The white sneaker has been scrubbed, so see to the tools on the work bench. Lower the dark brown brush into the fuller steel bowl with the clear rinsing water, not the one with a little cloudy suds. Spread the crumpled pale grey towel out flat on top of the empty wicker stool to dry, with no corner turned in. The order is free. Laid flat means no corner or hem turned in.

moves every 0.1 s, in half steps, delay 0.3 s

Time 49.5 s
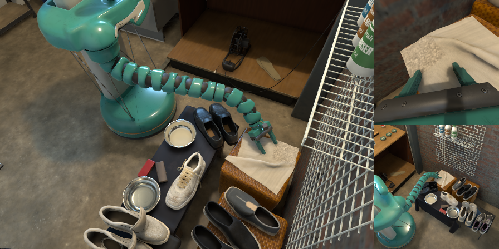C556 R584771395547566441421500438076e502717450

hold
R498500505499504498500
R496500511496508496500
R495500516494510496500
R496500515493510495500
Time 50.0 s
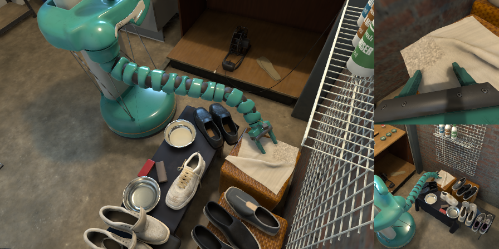C556 R584771395547566441421500438076e502717451

R496500513493510495500
R495500512494510496500
R496500511
hold
R496500502
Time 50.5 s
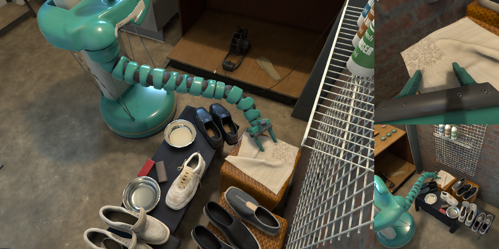C556 R583771397544560433417500445076e503721457

hold
R498496501
R496478497504500503500e504486507
R495456494506500504500e512454510
R487442487509500504500e506418499
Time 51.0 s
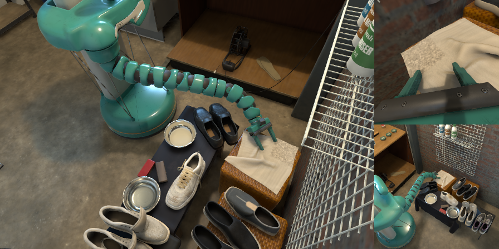C556 R583771399543559431415500447076e504719459

R472448476512500510500e501410479
R461456468514500511500e493416468
R448466454517498512500
R433476442521498514495e471440443
R421486437521498514500e462464443
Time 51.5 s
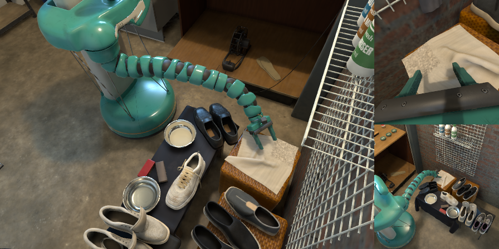C556 R579761394540566437415500447076e505704458

R417498441521498514500e463478440
R416508448521498514500e463488445
R419516458518498513495e466502454
R433520469513500513500e477518471
R453512477509500509495e483520484
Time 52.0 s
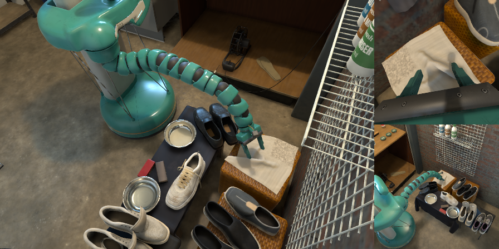C556 R558758379532582453417501445071e495688442

R473504487e492512488
R491498496501500502495e499506494
hold
R499498498500500500495
hold
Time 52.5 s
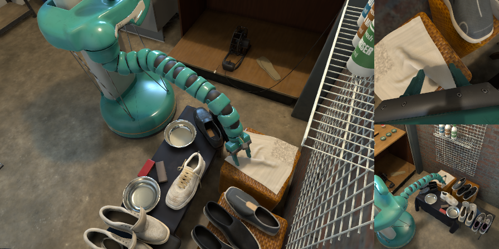C556 R547761374527587460417500444057e490691437

R498498501498500501495
hold
R499496503500500500495
R500496500
R500498500500500500495
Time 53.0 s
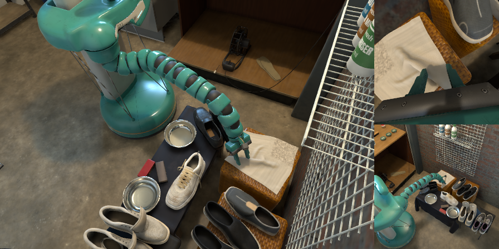C556 R547762374527587460417500444046e490691437

hold
R499498503500500500495
hold
R499502494
R497516477e501534484
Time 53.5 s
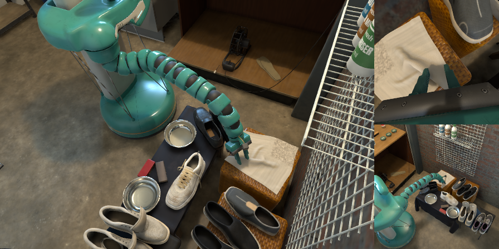C556 R547762374527588460417500444032e490691437

R495530469e500552478
R495538473
R496534484
R497528495497500499497
R497520499
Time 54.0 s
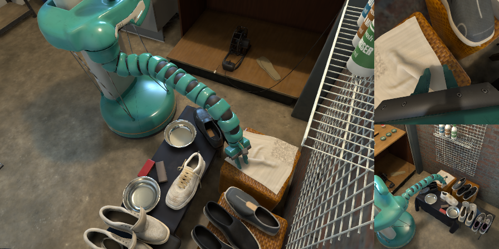C556 R546766369527588460417500444031e490697434

hold
hold
hold
R500498500500500500495
hold
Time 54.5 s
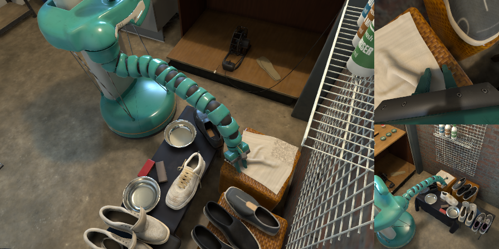C556 R546772368527587459417500444029e490701432

R498498501500500500495
hold
R500500500500500500495
R500500500
R498498501500500500496
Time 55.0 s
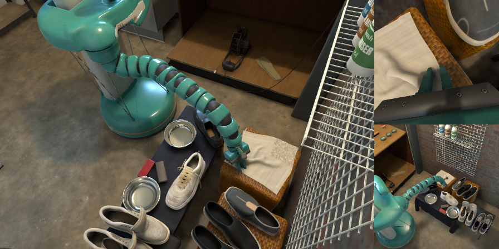C556 R546772368527587460417500444019e490701432

hold
R500498500500500500497
hold
R498498501498500501497
hold
